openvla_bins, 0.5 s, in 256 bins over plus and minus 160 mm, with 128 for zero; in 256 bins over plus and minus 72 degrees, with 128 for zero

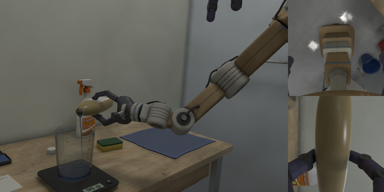R -166 33 879, -91 -12 41, 6 -99 -16, 38, tips 0 -32 146, 0 23 146. L 139 -155 455, -6 98 17, 0 -17 98, 126, tips 0 75 146, 0 -74 147. Camera 412, 6 -98 -18

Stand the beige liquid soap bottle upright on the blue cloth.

128 141 131 108 126 133 48 128 128 128 128 128 128 128 128 128 128 128 128 255 128 128 128 128 128 128
